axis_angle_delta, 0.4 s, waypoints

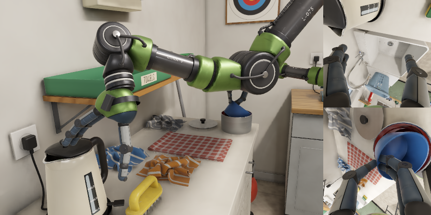R 439 -217 149, 44 26 -86, -74 -42 -52, 0, tips 0 -7 144, 12 9 146, -12 9 146. L 532 686 250, 33 34 -88, -94 6 -33, 126, tips 0 75 145, 12 -74 147, -12 -74 147. Base. Camera 176 1068 482, 44 -86 -26, -89 -44 -5

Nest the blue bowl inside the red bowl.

right position: 0.1 0.1 0.2; rotation: -0.56 0.79 0.23 3.3; gripper: 0.0; thumb: 0.0 2.4 -1.4; index: 0.0 -2.2 -1.1; middle: 0.0 -2.2 -1.1
left position: 0.0 0.0 0.0; rotation: 0.46 -0.89 -0.01 0.1
base: 0.0 0.0 0.0
